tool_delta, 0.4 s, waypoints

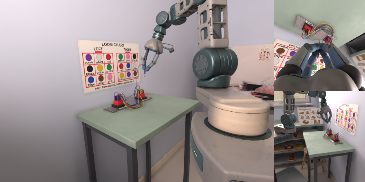R 53 50 846, -38 92 5, -74 -27 -61, 0, tips 0 -8 160, 9 0 161, 0 11 160, -11 0 160. Base. Camera 1120, -1 22 98, 100 4 0

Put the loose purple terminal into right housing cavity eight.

R441453540498508481499t500514492i481500490m500484491r517500490 B500500500
